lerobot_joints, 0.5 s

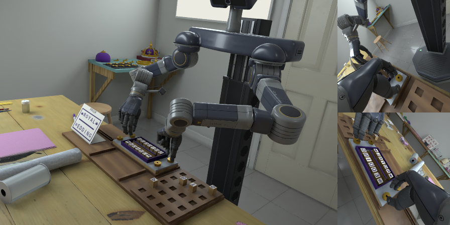R joints 72 61 -99 124 45 -62 24, 411 -150 70, 5 1 -100, 86 51 5, 26, tips 17 27 124, 24 67 126, 6 69 126, -10 40 61, -22 40 55. L joints 41 74 -90 83 115 -82 -83, 415 103 72, -4 -5 -100, 53 85 -6, 27, tips 15 -26 124, 23 -68 125, 6 -67 125, -10 -40 65, -21 -39 59. Torso joints 488. Base. Camera 1062 741 530, -66 -68 -32, -74 66 10
{"right_j1.pos": 71.8, "right_j2.pos": 61.4, "right_j3.pos": -99.2, "right_j4.pos": 124.3, "right_j5.pos": 44.9, "right_j6.pos": -62.4, "right_j7.pos": 24.4, "right_grip.pos": 27, "right_thumb_x.pos": 16.9, "right_thumb_y.pos": 26.8, "right_thumb_z.pos": 124.3, "right_index_x.pos": 24.0, "right_index_y.pos": 67.2, "right_index_z.pos": 125.5, "right_middle_x.pos": 5.9, "right_middle_y.pos": 68.9, "right_middle_z.pos": 125.9, "right_ring_x.pos": -9.8, "right_ring_y.pos": 40.4, "right_ring_z.pos": 60.5, "right_little_x.pos": -21.9, "right_little_y.pos": 39.9, "right_little_z.pos": 54.7, "left_j1.pos": 41.5, "left_j2.pos": 74.3, "left_j3.pos": -89.9, "left_j4.pos": 83.3, "left_j5.pos": 114.5, "left_j6.pos": -82.4, "left_j7.pos": -83.3, "left_grip.pos": 28, "left_thumb_x.pos": 14.7, "left_thumb_y.pos": -25.6, "left_thumb_z.pos": 124.0, "left_index_x.pos": 23.4, "left_index_y.pos": -68.0, "left_index_z.pos": 125.5, "left_middle_x.pos": 6.4, "left_middle_y.pos": -66.6, "left_middle_z.pos": 124.8, "left_ring_x.pos": -9.8, "left_ring_y.pos": -40.4, "left_ring_z.pos": 65.5, "left_little_x.pos": -21.3, "left_little_y.pos": -38.7, "left_little_z.pos": 59.4, "t1.pos": 487.6, "forward.pos": 0.0, "left.pos": 0.0, "turn_left.pos": 0.0}

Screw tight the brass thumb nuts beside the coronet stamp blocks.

{"right_j1.pos": 63.1, "right_j2.pos": 70.2, "right_j3.pos": -91.7, "right_j4.pos": 100.1, "right_j5.pos": 98.1, "right_j6.pos": -62.0, "right_j7.pos": -46.9, "right_grip.pos": 29, "right_thumb_x.pos": 15.6, "right_thumb_y.pos": 25.4, "right_thumb_z.pos": 124.4, "right_index_x.pos": 23.6, "right_index_y.pos": 68.0, "right_index_z.pos": 125.6, "right_middle_x.pos": 6.0, "right_middle_y.pos": 68.4, "right_middle_z.pos": 125.4, "right_ring_x.pos": -9.7, "right_ring_y.pos": 40.5, "right_ring_z.pos": 65.8, "right_little_x.pos": -21.1, "right_little_y.pos": 39.1, "right_little_z.pos": 59.3, "left_j1.pos": 55.9, "left_j2.pos": 74.7, "left_j3.pos": -96.2, "left_j4.pos": 102.8, "left_j5.pos": 94.9, "left_j6.pos": -52.2, "left_j7.pos": -34.1, "left_grip.pos": 29, "left_thumb_x.pos": 14.3, "left_thumb_y.pos": -25.9, "left_thumb_z.pos": 124.1, "left_index_x.pos": 23.4, "left_index_y.pos": -68.2, "left_index_z.pos": 125.5, "left_middle_x.pos": 6.3, "left_middle_y.pos": -67.2, "left_middle_z.pos": 124.9, "left_ring_x.pos": -9.8, "left_ring_y.pos": -40.4, "left_ring_z.pos": 66.5, "left_little_x.pos": -20.9, "left_little_y.pos": -38.8, "left_little_z.pos": 59.2, "t1.pos": 487.5, "forward.pos": 0.0, "left.pos": 0.0, "turn_left.pos": 0.0}
